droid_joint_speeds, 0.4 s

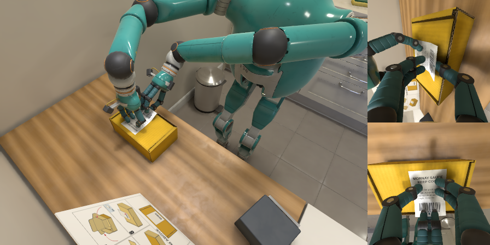R joints 99 53 -70 71 -92 89 -50, 615 -218 94, 3 -1 -100, -1 -100 1, 24, tips 0 -21 146, 12 20 147, -12 20 146. L joints 125 -1 -101 70 -125 74 -70, 547 -215 101, 78 -2 -63, -63 2 -78, 16, tips 0 19 145, 12 -15 147, -12 -14 146. Torso joints 426. Base. Camera 833 188 655, -47 -38 -80, -64 77 1

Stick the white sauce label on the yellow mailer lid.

[0.00, 0.00, 0.00, 0.00, 0.00, 0.00, 0.00, 0.81, 0.000, 0.004, 0.001, 0.000, 0.000, 0.000, 0.000, 0.000, 0.000, -0.08, 0.06, 0.32, -0.40, 0.63, -0.09, -0.75, 0.88, 0.000, -0.005, 0.000, 0.000, 0.000, 0.000, 0.000, 0.000, 0.000, 0.000, 0.000, 0.000, 0.000]
